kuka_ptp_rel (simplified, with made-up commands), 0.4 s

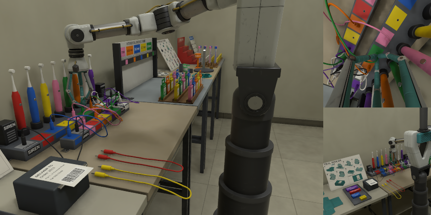R joints 71 35 -82 76 75 -83 42, 671 -240 73, 1 0 -100, 100 -1 1, 1, tips 0 -5 199, 6 5 199, -7 3 198. Torso joints 432. Base. Camera 46 644 391, 28 -91 -31, -96 -29 -1

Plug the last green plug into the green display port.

PTP_REL {A1 0.10, A2 0.28, A3 0.14, A4 0.69, A5 -0.04, A6 -0.29, A7 0.35}
GRIP(4.8)
